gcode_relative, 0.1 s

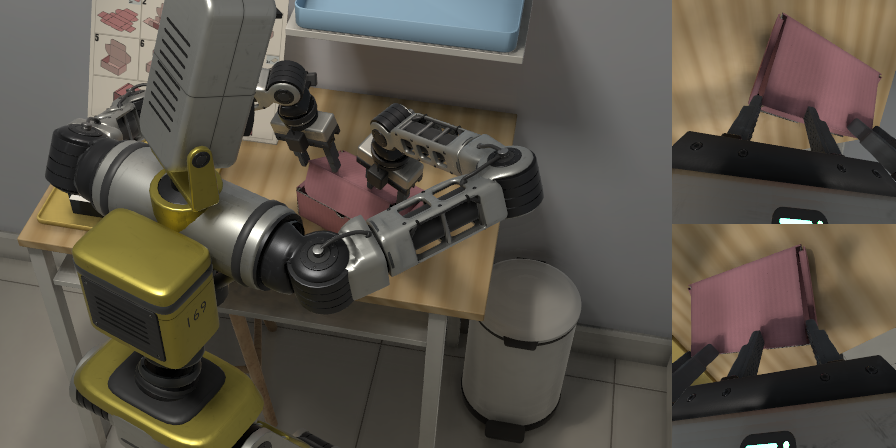R 458 -90 139, 23 17 -96, -10 -98 -19, 55. L 459 55 142, 23 -15 -96, 8 -98 17, 56. Base. Camera -767 -771 1457, 59 38 -71, 53 -85 -1

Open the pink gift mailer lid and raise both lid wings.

T1 G91 G1 X3.0 Y-0.6 Z4.3 A0.4 B2.1 C0.0 S54.9
T2 G91 G1 X3.2 Y-0.4 Z4.2 A0.0 B1.9 C0.2 S55.1
